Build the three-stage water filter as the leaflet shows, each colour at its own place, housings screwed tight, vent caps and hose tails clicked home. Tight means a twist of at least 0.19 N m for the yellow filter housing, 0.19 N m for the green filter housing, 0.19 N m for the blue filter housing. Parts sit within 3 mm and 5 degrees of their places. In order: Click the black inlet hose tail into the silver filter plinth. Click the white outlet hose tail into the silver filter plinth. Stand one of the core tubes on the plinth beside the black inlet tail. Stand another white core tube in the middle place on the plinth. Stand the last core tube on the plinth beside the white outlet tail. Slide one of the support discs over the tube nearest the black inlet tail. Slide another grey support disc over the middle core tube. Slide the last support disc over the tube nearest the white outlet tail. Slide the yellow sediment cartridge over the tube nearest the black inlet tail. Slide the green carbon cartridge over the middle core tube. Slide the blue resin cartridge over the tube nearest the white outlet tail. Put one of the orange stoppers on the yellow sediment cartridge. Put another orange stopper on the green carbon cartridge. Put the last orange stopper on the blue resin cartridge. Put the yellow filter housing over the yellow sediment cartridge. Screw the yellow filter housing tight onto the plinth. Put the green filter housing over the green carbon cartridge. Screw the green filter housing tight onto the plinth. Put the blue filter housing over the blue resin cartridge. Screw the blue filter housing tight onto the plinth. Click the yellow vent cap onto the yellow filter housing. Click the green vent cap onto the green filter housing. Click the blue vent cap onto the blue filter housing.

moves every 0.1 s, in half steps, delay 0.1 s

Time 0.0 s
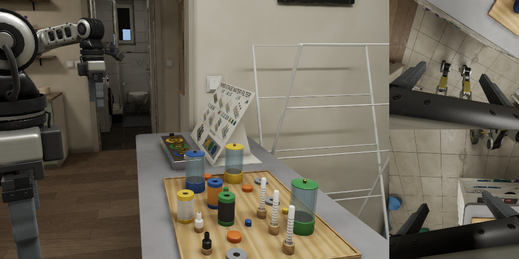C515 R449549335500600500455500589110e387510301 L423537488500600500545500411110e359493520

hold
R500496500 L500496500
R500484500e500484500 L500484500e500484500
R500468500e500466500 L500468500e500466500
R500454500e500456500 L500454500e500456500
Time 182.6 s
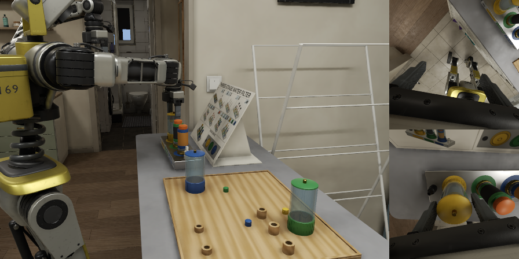C515 R477570572500600500555500416068e475513500 L404512561500600500571500430110e337470584

R500500500500386500500
R500500500500386500500
R500500500500388500500
R502500500500388500500
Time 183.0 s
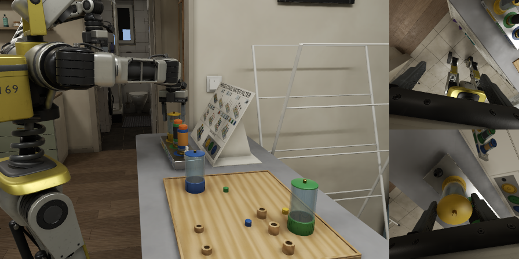C515 R477570572500600500599500486068e475512500 L404512561500600500571500430110e337470584

R502500500500388500500
R500500500500402500500
R500500500500426500500
R500500500500454500483
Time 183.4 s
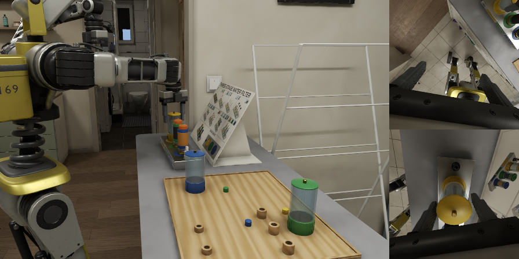C515 R477570572500600500581500558068e475512500 L404512561500600500571500430110e337470584

hold
hold
hold
R500500500500522500500
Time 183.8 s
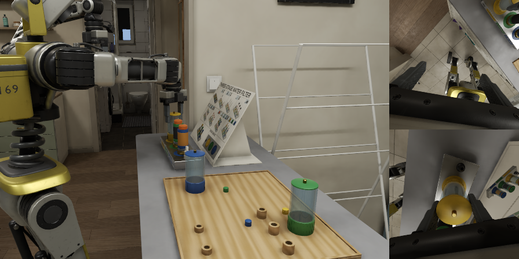C515 R477570572500600500572500569057e475512500 L404512561500600500571500430110e337470584

R500500500500560500493
R500500500500588500504
R500500500500598500500
R500500500500598500500
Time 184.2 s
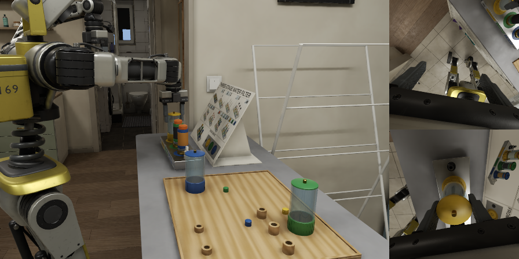C515 R477570572500600500596500528057e475512500 L404512561500600500571500430110e337470584

R500500500500598500500
R500500500500598500500
R500500500500598500500
R500500500500600500500
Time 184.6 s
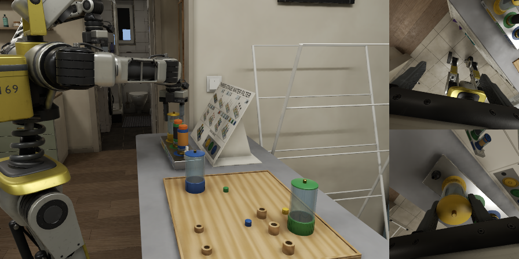C515 R477570572500600500590500456057e475512500 L404512561500600500571500430110e337470584

R500500500500600500500
R500500500500592500500
R500500500500578498500
R500500500500566498500
